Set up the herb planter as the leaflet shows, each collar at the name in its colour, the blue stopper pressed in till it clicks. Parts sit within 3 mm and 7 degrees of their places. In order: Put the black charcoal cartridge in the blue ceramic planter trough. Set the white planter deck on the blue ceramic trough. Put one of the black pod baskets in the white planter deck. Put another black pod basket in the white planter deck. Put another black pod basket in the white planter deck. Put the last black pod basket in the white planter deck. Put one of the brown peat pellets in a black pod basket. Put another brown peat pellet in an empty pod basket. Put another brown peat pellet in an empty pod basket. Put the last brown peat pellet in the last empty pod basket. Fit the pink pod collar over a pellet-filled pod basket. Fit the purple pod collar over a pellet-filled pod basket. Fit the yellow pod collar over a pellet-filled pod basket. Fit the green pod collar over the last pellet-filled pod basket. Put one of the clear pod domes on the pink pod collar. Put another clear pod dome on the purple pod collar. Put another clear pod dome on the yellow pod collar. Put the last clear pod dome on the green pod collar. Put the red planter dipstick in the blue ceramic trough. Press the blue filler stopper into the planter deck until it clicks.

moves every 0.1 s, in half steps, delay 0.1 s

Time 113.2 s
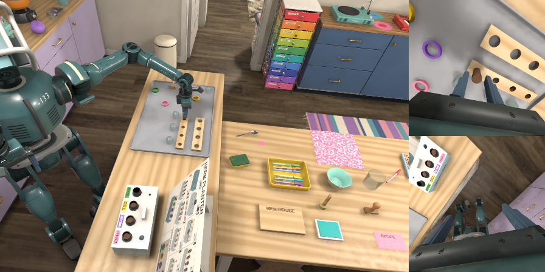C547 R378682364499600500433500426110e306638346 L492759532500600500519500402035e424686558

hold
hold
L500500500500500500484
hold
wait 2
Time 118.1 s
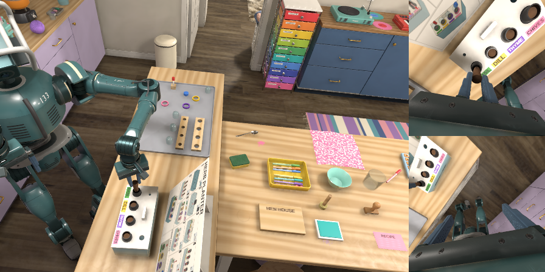C547 R378682364499600500433500426110e306638346 L451736402501600499412501453021e457681477

L500536500
L500540500
L500538500
L499528499
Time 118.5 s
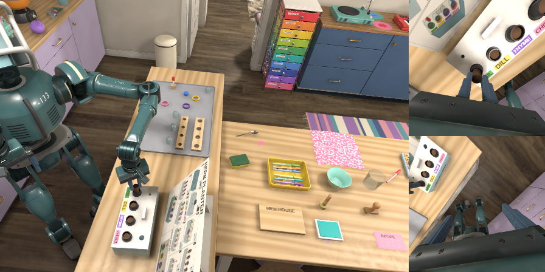C547 R378682364499600500433500426110e306638346 L451744402501600500412501453021e457685477

L500520500
hold
L500502500
hold
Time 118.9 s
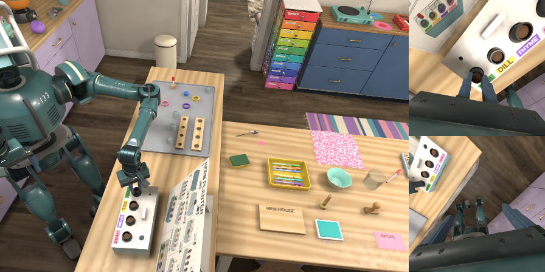C547 R378682364499600500433500426110e306638346 L451747402501600499412501453021e457686477

hold
hold
L500500500500500500514
hold
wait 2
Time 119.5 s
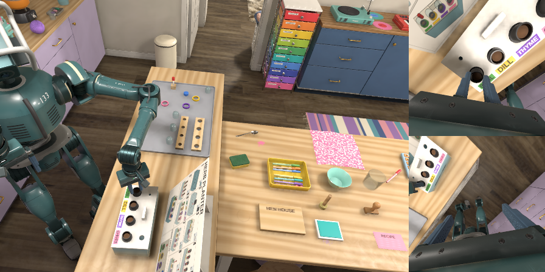C547 R378682364499600500433500426110e306638346 L451747402501600499412501453035e457686477

L500496503
L500484511500496500500
Re500502500 L501474528500492500500e505480527
L501480555499486499500
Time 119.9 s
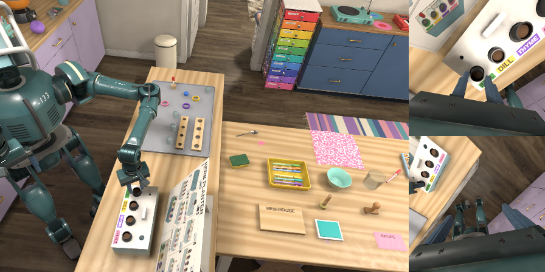C547 R378682364499600500433500426110e306638346 L451745404501600499413501451035e458684480

L502492581499478499500
L503504595499474499500
L504512602499472499500
L506514603497472497500
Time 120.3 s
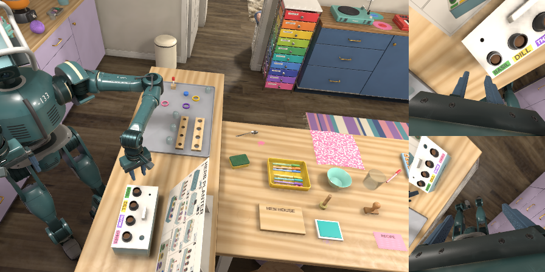C547 R378682364499600500433500426110e306638346 L451744422503600498422501437035e459684501

L507516604497472497500
L509516606499472499500
L510516604499472499500
L510516604499472499500
